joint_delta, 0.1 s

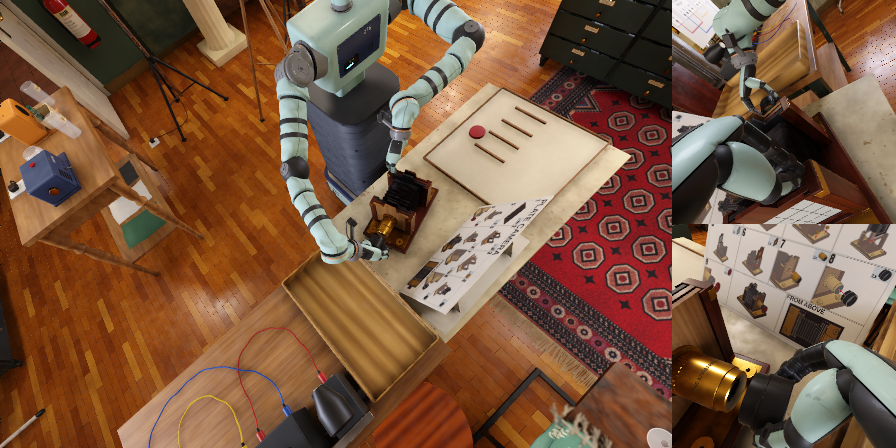R joints 49 51 -15 46 117 -96 15, 575 -390 105, -35 49 -80, 93 25 -26, 44, tips 9 8 104, 20 64 105, 7 65 105. L joints 92 16 -77 89 78 -65 57, 441 -181 179, 0 0 -100, -50 86 0, 0, tips 13 -36 103, 21 -42 106, 5 -40 104. Torso joints 215. Base. Camera 867 -569 1037, -43 13 -89, 64 75 -20

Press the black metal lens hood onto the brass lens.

R500500500500500500500485t506544485i497477493m498477492 Lt499498500i499502499m500500500 B500500500
